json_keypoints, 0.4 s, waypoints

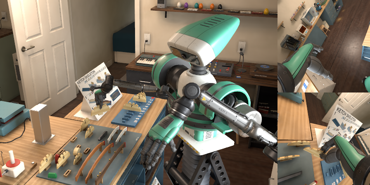R 235 -677 165, 1 0 -100, 15 -99 0, 2, tips 15 37 124, 23 53 126, 6 54 125, -10 42 56, -22 41 51. L 370 335 486, -1 0 -100, -99 -16 1, 96, tips 15 12 123, 21 -106 124, 4 -106 125, -12 -107 122, -28 -104 102. Base. Camera 772 1052 1074, -38 -82 -42, -91 42 -1
{"right": {"points": [233.5, -677.1, 284.5, 233.5, -666.6, 164.5, 236.7, -687.9, 164.6], "thumb": [14.6, 36.9, 124.2], "index": [23.2, 52.7, 125.6], "middle": [6.2, 54.3, 125.2], "ring": [-10.1, 42.2, 56.2], "little": [-21.7, 41.5, 50.9]}, "left": {"points": [370.8, 334.9, 606.0, 312.8, 325.6, 486.3, 427.3, 344.5, 485.6], "thumb": [15.1, 12.1, 123.1], "index": [21.1, -105.7, 124.2], "middle": [4.0, -106.2, 125.3], "ring": [-12.5, -106.9, 121.5], "little": [-28.1, -104.4, 102.2]}, "base": [0.0, 0.0, 0.000]}

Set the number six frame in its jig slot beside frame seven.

{"right": {"points": [98.8, -730.4, 294.8, 101.9, -721.5, 174.8, 96.1, -740.7, 174.9], "thumb": [15.9, 48.5, 120.7], "index": [21.9, 46.1, 123.2], "middle": [5.4, 50.1, 122.9], "ring": [-10.1, 42.7, 55.7], "little": [-21.3, 41.5, 50.8]}, "left": {"points": [370.7, 334.9, 605.9, 312.7, 325.7, 486.3, 427.2, 344.6, 485.6]}, "base": [-0.1, 0.0, 0.000]}
